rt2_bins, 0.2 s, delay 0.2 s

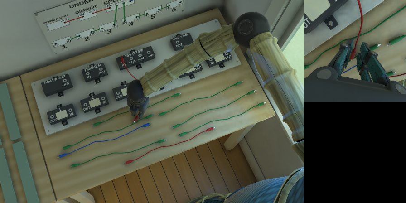R 703 56 41, -1 2 -100, -85 -52 -1, 20. Camera 224 287 1571, 30 -19 -94, -53 -85 0

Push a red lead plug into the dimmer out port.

0 128 128 123 128 128 128 209
